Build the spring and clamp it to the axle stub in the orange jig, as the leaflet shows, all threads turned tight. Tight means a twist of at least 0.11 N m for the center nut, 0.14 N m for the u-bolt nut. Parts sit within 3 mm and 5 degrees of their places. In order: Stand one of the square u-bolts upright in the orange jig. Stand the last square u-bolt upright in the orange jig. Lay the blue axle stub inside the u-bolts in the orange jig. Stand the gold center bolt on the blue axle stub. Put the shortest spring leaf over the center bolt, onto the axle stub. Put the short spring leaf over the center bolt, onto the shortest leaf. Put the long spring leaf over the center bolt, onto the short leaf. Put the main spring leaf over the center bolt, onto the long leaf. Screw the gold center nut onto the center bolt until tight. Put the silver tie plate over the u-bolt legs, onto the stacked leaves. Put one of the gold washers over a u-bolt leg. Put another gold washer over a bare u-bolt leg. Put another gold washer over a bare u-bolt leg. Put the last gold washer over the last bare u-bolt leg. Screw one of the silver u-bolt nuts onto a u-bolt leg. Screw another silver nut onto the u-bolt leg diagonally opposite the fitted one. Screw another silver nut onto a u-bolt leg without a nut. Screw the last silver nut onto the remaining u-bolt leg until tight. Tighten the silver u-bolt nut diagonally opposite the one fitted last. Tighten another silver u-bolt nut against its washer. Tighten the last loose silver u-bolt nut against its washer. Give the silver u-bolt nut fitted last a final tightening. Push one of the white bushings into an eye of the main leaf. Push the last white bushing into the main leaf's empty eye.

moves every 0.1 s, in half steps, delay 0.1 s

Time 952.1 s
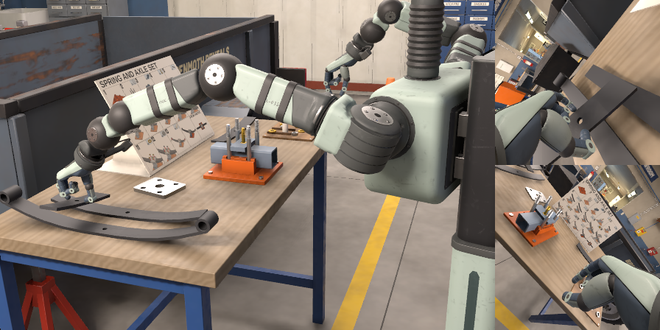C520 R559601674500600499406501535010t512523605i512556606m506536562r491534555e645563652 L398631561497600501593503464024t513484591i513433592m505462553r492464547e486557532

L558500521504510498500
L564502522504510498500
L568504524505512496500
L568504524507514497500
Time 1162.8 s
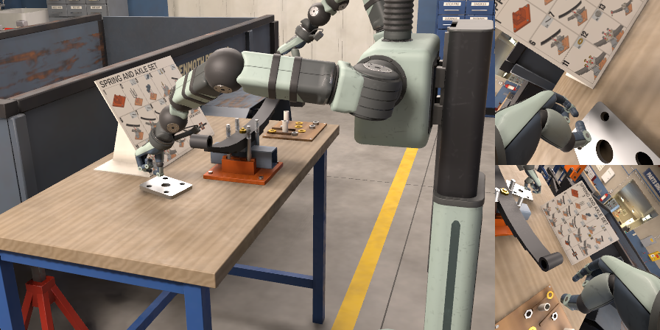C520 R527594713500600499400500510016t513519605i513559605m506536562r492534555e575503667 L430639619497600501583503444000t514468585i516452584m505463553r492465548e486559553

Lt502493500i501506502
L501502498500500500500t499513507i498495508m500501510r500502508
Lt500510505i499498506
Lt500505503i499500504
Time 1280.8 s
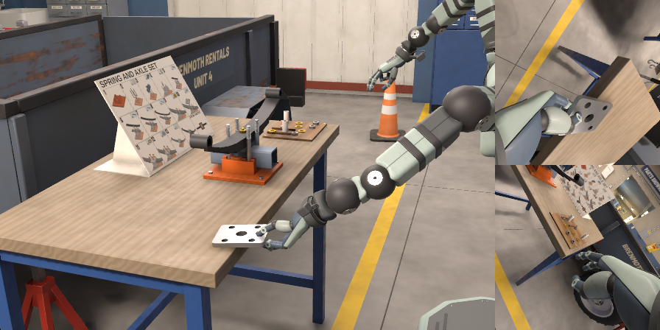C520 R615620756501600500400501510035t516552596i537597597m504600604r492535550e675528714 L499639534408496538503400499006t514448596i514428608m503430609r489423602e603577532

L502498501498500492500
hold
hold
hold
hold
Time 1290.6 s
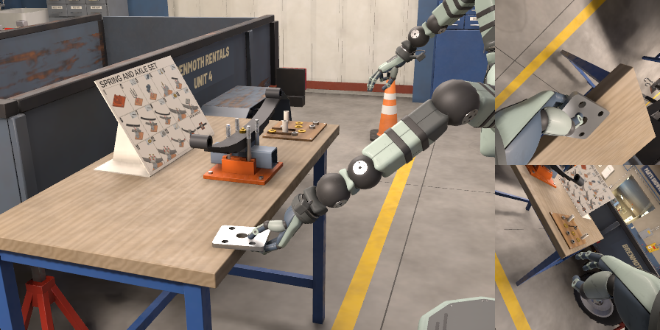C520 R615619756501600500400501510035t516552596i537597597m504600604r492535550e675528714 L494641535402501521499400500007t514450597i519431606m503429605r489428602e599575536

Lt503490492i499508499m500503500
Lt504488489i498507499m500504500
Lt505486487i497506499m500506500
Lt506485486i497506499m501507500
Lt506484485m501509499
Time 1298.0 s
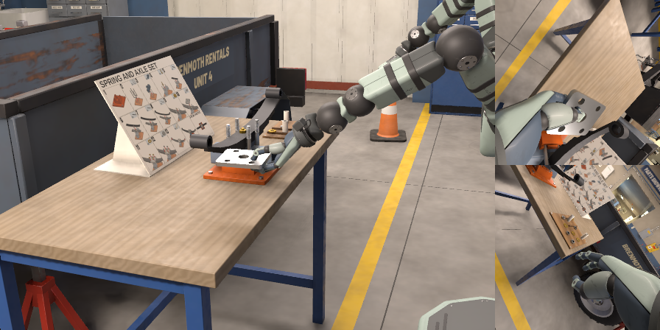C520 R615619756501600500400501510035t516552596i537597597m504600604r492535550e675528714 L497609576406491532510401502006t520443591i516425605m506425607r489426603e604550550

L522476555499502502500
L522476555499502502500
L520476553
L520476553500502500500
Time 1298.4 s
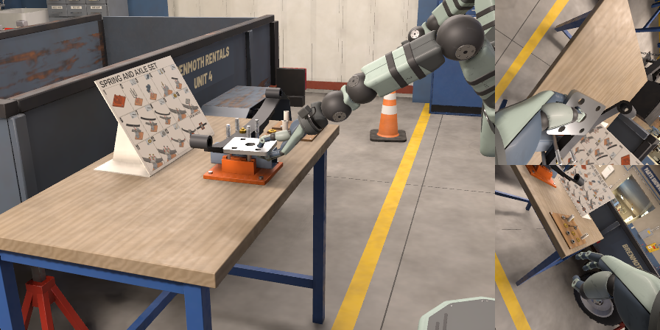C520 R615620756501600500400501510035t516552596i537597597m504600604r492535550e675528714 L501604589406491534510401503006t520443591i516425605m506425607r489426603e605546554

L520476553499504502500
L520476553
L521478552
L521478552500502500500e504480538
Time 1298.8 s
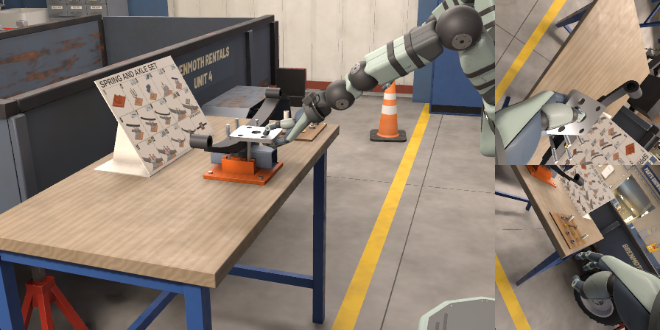C520 R615620756501600500400501510035t516552596i537597597m504600604r492535550e675528714 L505601600407491536511401503006t520443591i516425605m506425607r489426603e606542560

L523478553
L520476553501504503500
L518478554
L512480555499502502500
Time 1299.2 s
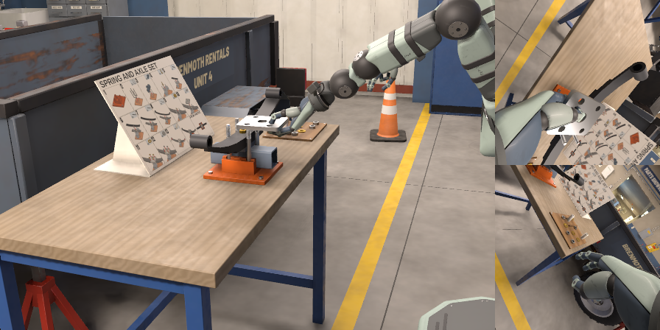C520 R615620756501600500400501510035t516552596i537597597m504600604r492535550e675528714 L509597610407492537510401503006t520443591i516425605m506425607r489426603e607537567

L504484557
L490486556
L480490554e475512539
L475494550502502501500e466522531
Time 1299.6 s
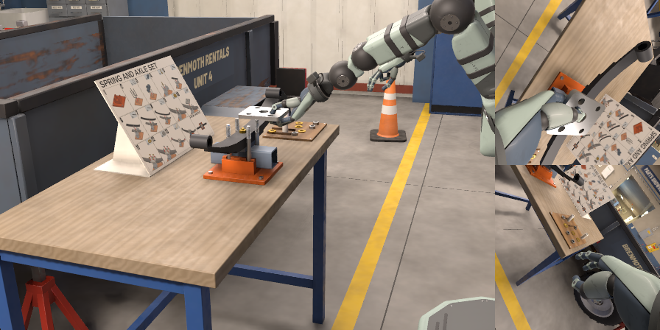C520 R615620756501600500400501510035t516552596i537597597m504600604r492535550e675528714 L510594623408491538511401504006t520443591i516425605m506425607r489426603e606536576

L470498547e466524535
L470500540e470524540
L471500534e473524538
L474502526e475522531
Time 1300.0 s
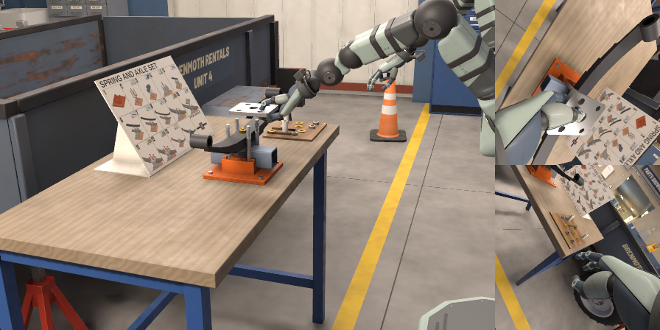C520 R615620756501600500400501510035t516552596i537597597m504600604r492535550e675528714 L502594634408491539511401504006t520443591i516425605m506425607r489426603e600540583

L476502518e478520526
L485502509e484516518
L491502503e486514510
L497498501e489512502
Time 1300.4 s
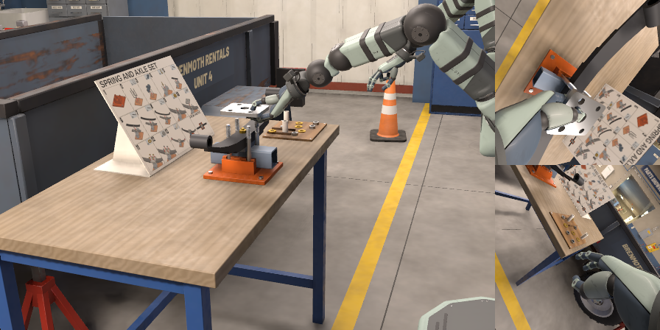C520 R615620756501600500400501510035t516552596i537597597m504600604r492535550e675528714 L497596639408491539511401504006t520443591i516425605m506425607r489426603e596544589

L500496500e489510498
L501496498e492508497
Le494506501
hold
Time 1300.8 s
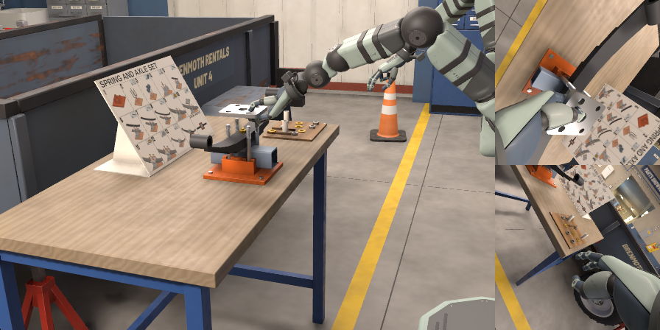C520 R615620756500600500400501510035t516552596i537597597m504600604r492535550e675528714 L496596639408491539511401504006t520443591i516425605m506425607r489426603e595545588

hold
hold
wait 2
L505494496
hold
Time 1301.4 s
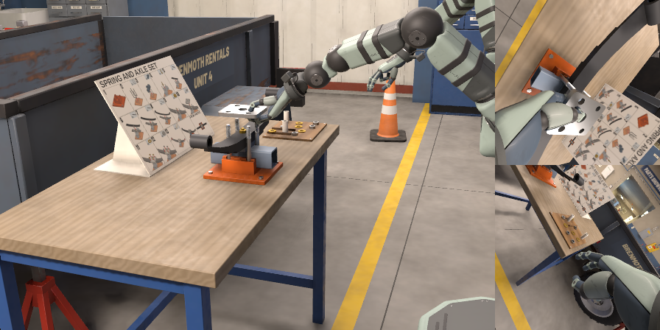C520 R615620756501600500400501510035t516552596i537597597m504600604r492535550e675528714 L496596639408491539511401504006t520443591i516425605m506425607r489426603e595545588

hold
hold
L499504497499498502500
L498512496498496503500
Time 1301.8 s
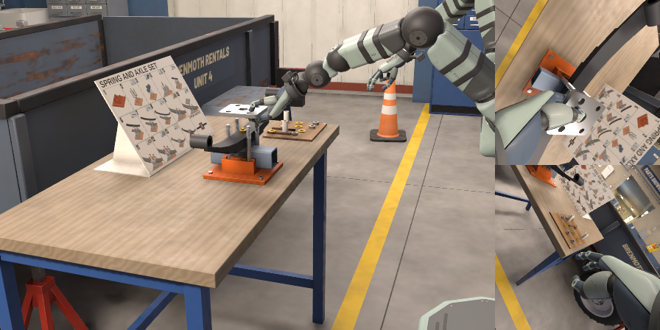C520 R615620756501600500400501510035t516552596i537597597m504600604r492535550e675528714 L496596639408491539511401504006t520443591i516425605m506425607r489426603e595545588

L499518497
L501516498
L503514499500500500500
L503506499
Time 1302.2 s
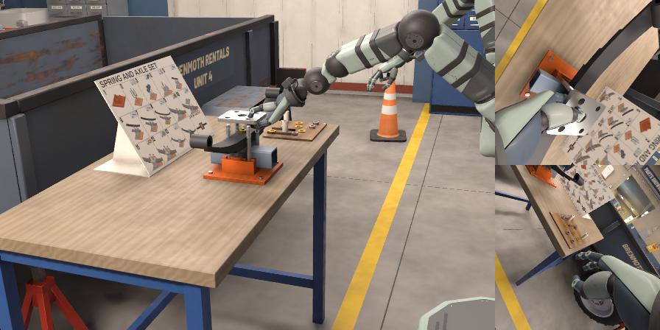C520 R615620756501600500400501510035t516552596i537597597m504600604r492535550e675528714 L495601639408491537512401505006t520443591i516425605m506425607r489426603e594547589

L503500499
L503498499
hold
hold
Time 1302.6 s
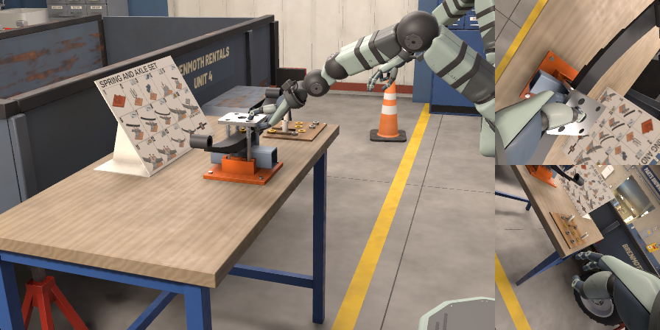C520 R615620756501600500400501510035t516552596i537597597m504600604r492535550e675528714 L495602639408491537512401506006t520443591i516425605m506425607r489426603e593547589

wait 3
L504496498
L504498498
L504500498
L504502498
L503502499
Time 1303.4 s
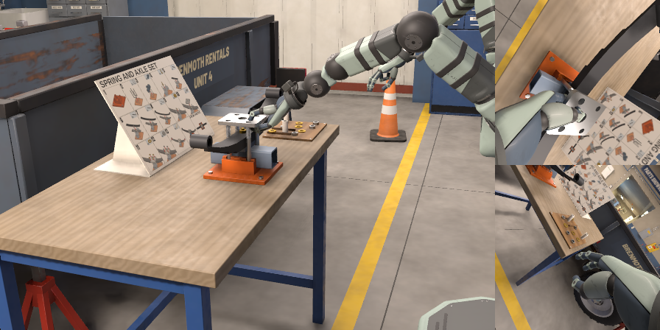C520 R615620756501600500400501510035t516552596i537597597m504600604r492535550e675528714 L496603639408491537512401506006t520443591i516425605m506425607r489426603e593547589

L503502499
L503502499
L503502499e489510495
L501500498e488514490
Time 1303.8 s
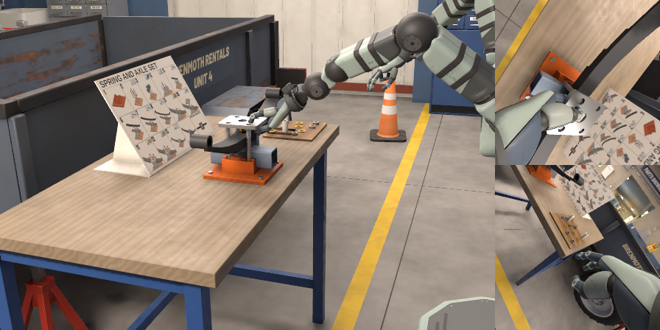C520 R615620756501600500400501510035t516552596i537597597m504600604r492535550e675528714 L496604639408491537511401506006t520443591i516425605m506425607r489426603e593548589

L502500497e489512491
Le492508497
hold
hold
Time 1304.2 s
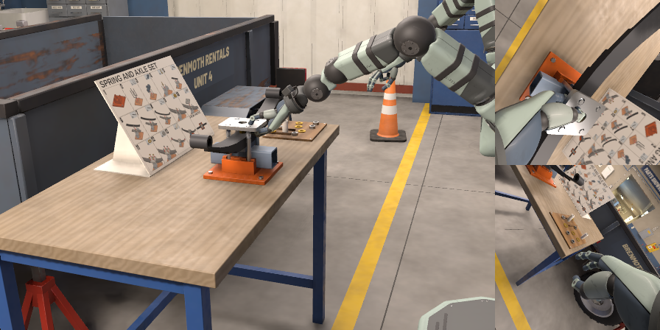C520 R615620756501600500400501510035t516552596i537597597m504600604r492535550e675528714 L496605639408491537512401506006t520443591i516425605m506425607r489426603e591550587

hold
hold
Lt501515510i500500501m500501500r500501500
Lt501532514i500501500m500501500r500501500
Lt502533513i500501500m500501500r500499500
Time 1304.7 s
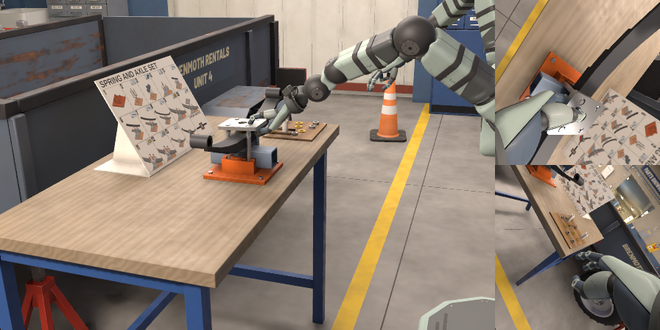C520 R615620756501600500400501510035t516552596i537597597m504600604r492535550e675528714 L496605639408491537512401506007t520445592i516425605m506425607r489426603e591550587

L503498499t509524507m500502500
Lt511517502i500502500r500501500
Lt509514500
Lt504510500
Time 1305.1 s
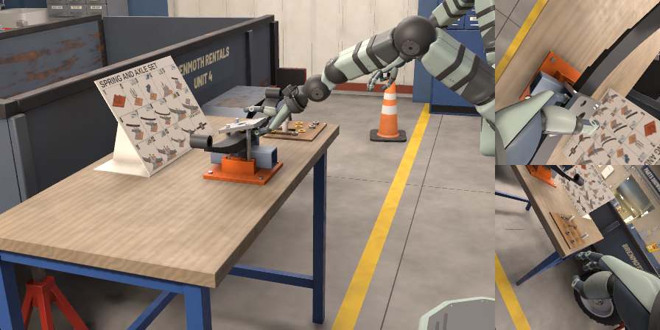C520 R615620756500600500400501510035t516552596i537597597m504600604r492535550e675528714 L496605639408491537512401505044t529479606i517423605m506423607r489425602e591550587

Lt501505500
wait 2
L504498498
L507498497
L508500495
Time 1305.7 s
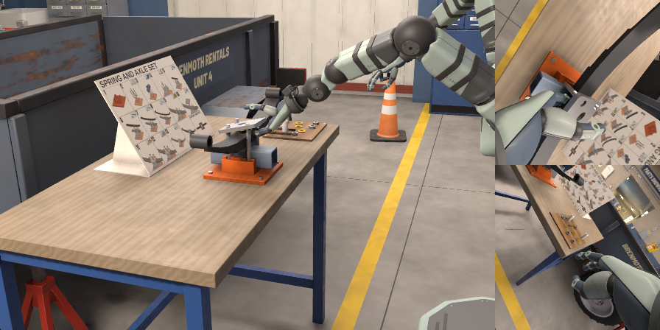C520 R615620756500600500400501510035t516552596i537597597m504600604r492535550e675528714 L496605639408491537512401506051t532487606i517423605m506424607r489425602e591550587

L510500495
L512500496
L512502496
L512502496
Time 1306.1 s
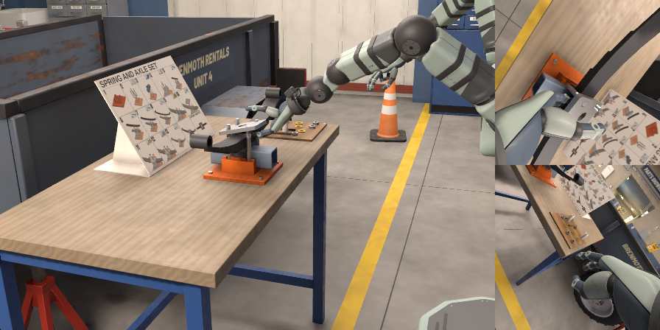C520 R615620756501600500400501510035t516552596i537597597m504600604r492535550e675528714 L497606638408491537512401506051t532487606i517423605m506423607r489425602e591549586

L513502494
L510504495r500501500
L510506495r500501500
L510510495
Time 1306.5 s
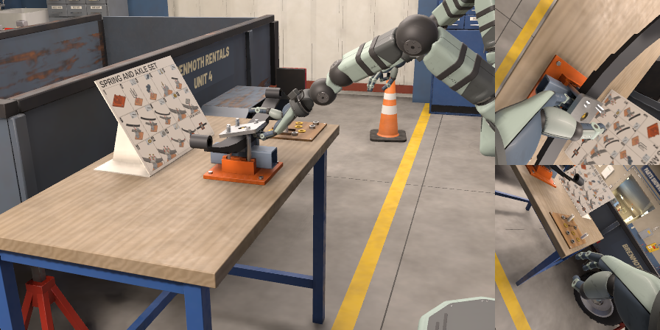C520 R615620756500600500400501510035t516552596i537597597m504600604r492535550e675528714 L499607637408491537512401505051t532487606i517423605m506423607r489425602e592549585

L508510495
L508508495
L510508495
L516504494
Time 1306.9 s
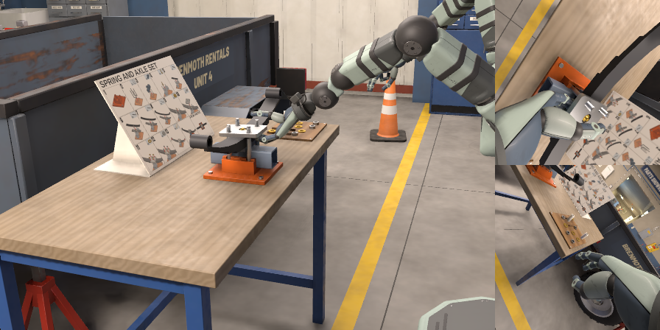C520 R615620756501600500400501510035t516552596i537597597m504600604r492535550e675528714 L501610637408491537512401505051t532487606i517423605m506423607r489425602e591549585

L522502492
L532502487
L539500484
L542498482t500499500
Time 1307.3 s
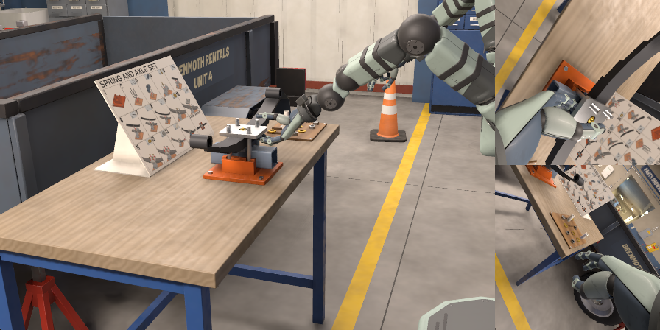C520 R615620756500600500400501510035t516552596i537597597m504600604r492535550e675528714 L505611635408491537512401505049t532487606i517424605m506425607r489426602e592548583

L542496482t503495499
L533494486t504493498
L523494491t505493498
L510496495t503495498
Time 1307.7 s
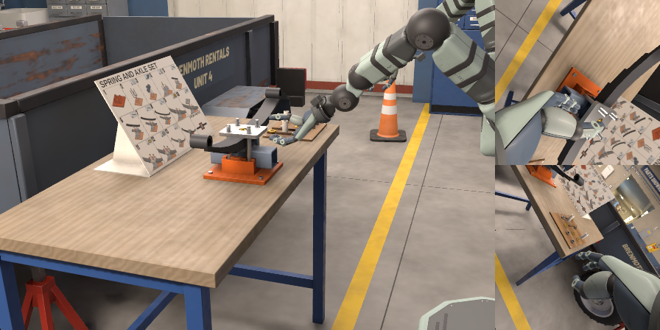C520 R615620756500600500400500510035t516552596i537597597m504600604r492535550e675528714 L513610632408491537512401505045t534483605i517425605m506425607r489426602e596545578

L505498496
hold
hold
hold
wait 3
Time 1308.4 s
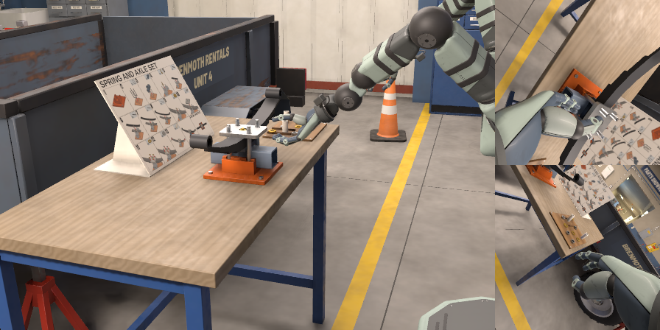C520 R615620756500600500400500510035t516552596i537597597m504600604r492535550e675528714 L514610631408491537512401505040t537478603i517425605m506425607r489426602e597544578

hold
L500500500
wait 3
L506500494490506501500
L509500489478516500500
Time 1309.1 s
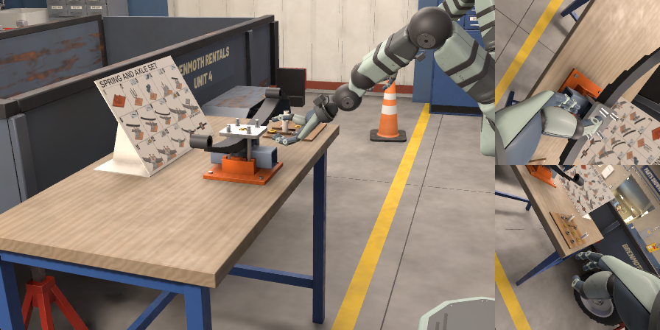C520 R615620756500600500400500510035t516552596i537597597m504600604r492535550e675528714 L514610632408491537512401505040t537478603i517425605m506425607r489426602e596544578

L515496484466526502500
L519494479456534502500
L525494473447544504500
L527498470445550505500
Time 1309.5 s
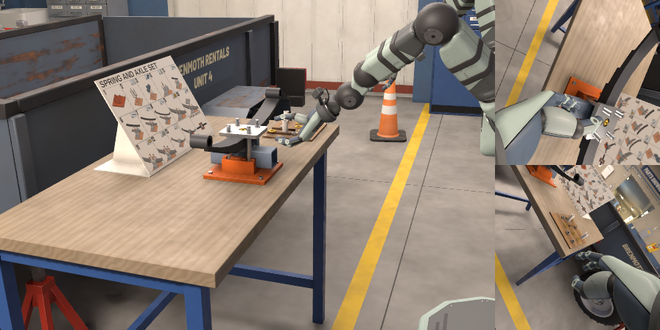C520 R615620756500600500400501510035t516552596i537597597m504600604r492535550e675528714 L517610629416501554516405526040t537478603i517425605m506425607r489426602e600541575

L525500464444552506500
L527502462442554508500e529482485
L527504462444556509500
L527506462447556509500
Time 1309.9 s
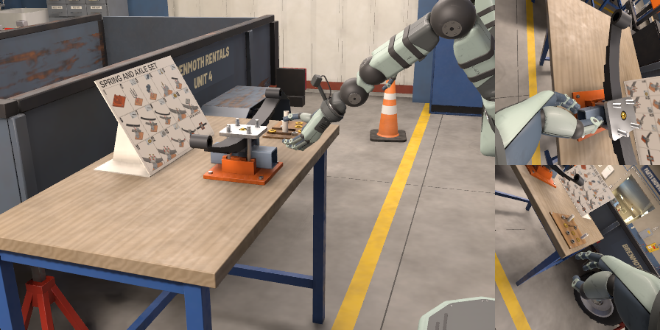C520 R615620756500600500400500510035t516552596i537597597m504600604r492535550e675528714 L522611624436522574532420551040t537478603i517425605m506425607r489426602e606537570

L526508460451556509500
L525510457452558512500
L525510454454558513500
L525508454454558513500
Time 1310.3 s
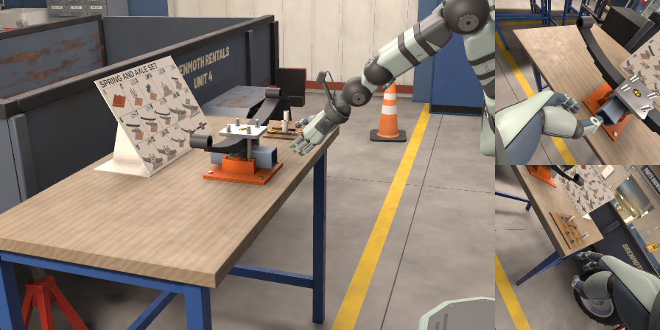C520 R615620756500600500400501510035t516552596i537597597m504600604r492535550e675528714 L529614615470552580563448557040t537478603i517425605m506425607r489426602e611535566

L526504455456558512500
L526502455458560513500
L528500454461560516500
L526500452461558516500
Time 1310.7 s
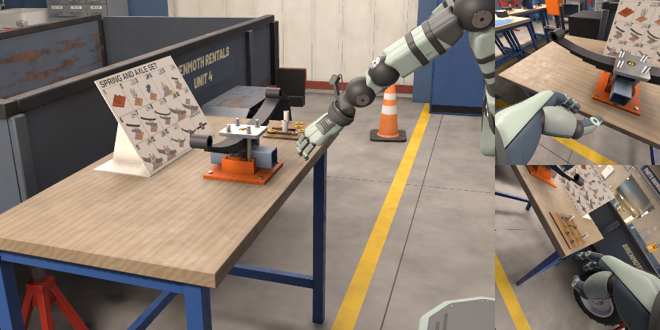C520 R615620756500600500400500510035t516552596i537597597m504600604r492535550e675528714 L535616605496575566588472538040t537478603i517425605m506425607r489426602e615534563

L528498454463558517500
L526494455464558519500e519490507
L528490456464558519500e518484528
L527486458464558519500e515482540
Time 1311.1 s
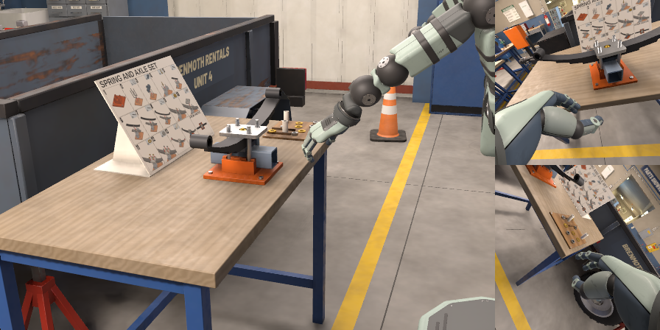C520 R615620756500600500400501510035t516552596i537597597m504600604r492535550e675528714 L540617595508589546599487507040t537478603i517425605m506425607r489426602e620532562

L527482458466556519500e513482542
L528480461469554518500e512484541
L524480466475546517500e510488533
L520484472479538515500e507492526
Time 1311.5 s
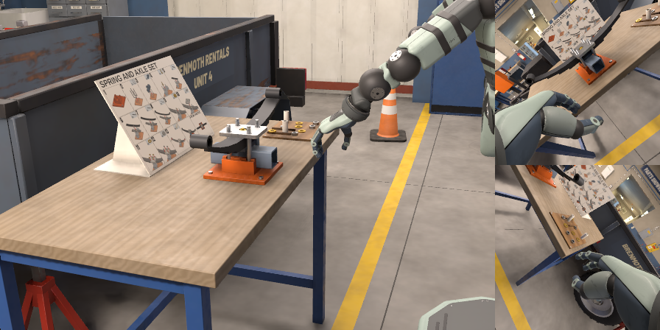C520 R615619756500600500400501510035t516552596i537597597m504600604r492535550e675528714 L547614584507599515593499464040t537478603i517425605m506425607r489426602e624528571

L515490481484530511500e498496525
L509496487488520507500e491500525
L504498493495510504500e492500516
hold
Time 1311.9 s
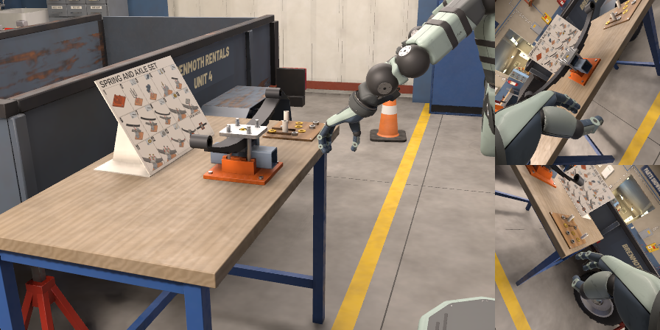C520 R615620756500600500400500510035t516552596i537597597m504600604r492535550e675528714 L549611579500600501583501444040t537478603i517425605m506425607r489426602e624526576

hold
L501500498500500500500
hold
Rt499494503i496499502m500494501
Rt498477509i491497504m499472500r500500501
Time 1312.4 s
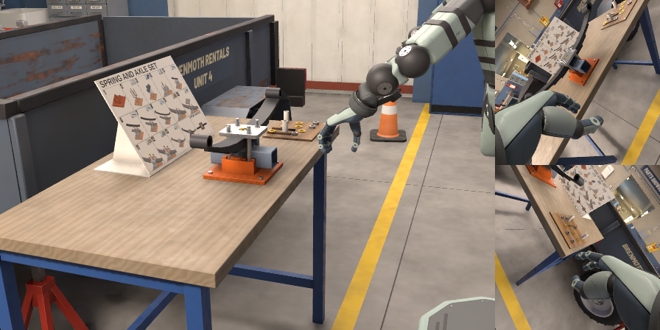C520 R615620756500600500400501510035t516552596i537597597m504600604r492535550e675528714 L549612579499600500582501442040t537478603i517425605m506425607r489426602e624526577

Rt497455511i482496505m500444482r500499503
Rt497450506i481493505m501446465r500499504
Rt499460500m503465459r500499504
Rt499475496
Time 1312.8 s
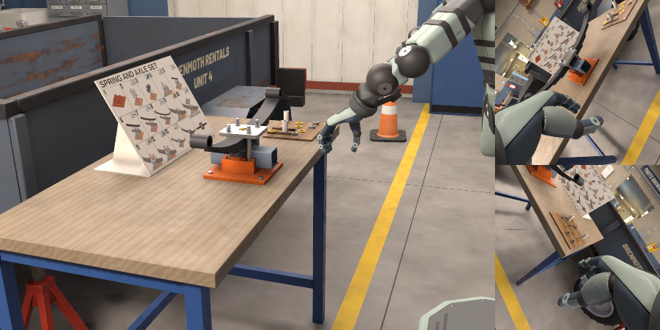C520 R615620756500600500400501510047t513508607i518593603m504543581r492534554e675528714 L549612579499600500582501442040t537478603i517425605m506425607r489426602e624526577

Rt500487497i497497501
Ri498499500m500499497
R503500502t500503501i499498501
R509508513500494500500t500507500i499495501e488508511
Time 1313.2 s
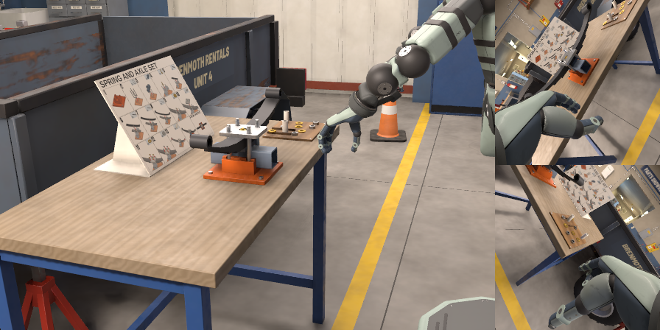C520 R615620756500600500400500510060t513490604i513588604m505537563r492534555e675528714 L549612579499600500582501442040t537478603i517425605m506425607r489426602e624526577

R514518526500488500500t500511496i500493500e475518527
R523530546500480500500t500512490i500491496e469532549
R530540564499472502500t500511487i500490491e481546574
R537550576499468502500t500509489i499490488
